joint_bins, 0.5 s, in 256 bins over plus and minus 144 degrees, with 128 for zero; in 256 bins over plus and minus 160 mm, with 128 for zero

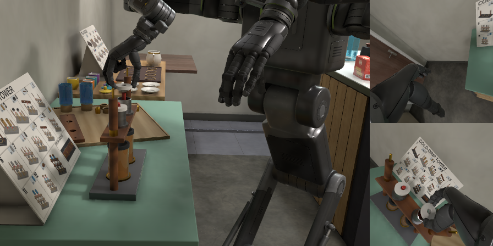R joints 96 60 -101 126 52 -87 97, 433 -270 262, 0 0 -100, 88 -48 0, 40, tips 16 18 124, 24 73 126, 7 72 125, -10 42 56, -22 41 51. L joints 114 49 -109 109 71 -66 66, 512 200 344, 0 0 -100, -100 0 0, 96, tips 15 12 123, 21 -106 124, 4 -106 125, -13 -107 122, -28 -104 102. Torso joints 377. Base. Camera 1139 632 528, -70 -65 -31, -69 72 4

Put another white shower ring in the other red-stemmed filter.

128 128 128 128 128 128 128 65 128 128 128 128 128 128 128 128 128 128 128 128 128 128 128 128 128 128 128 128 128 128 255 128 128 128 128 128 128 128 128 128 128 128 128 128 128 128 128 128 128 128
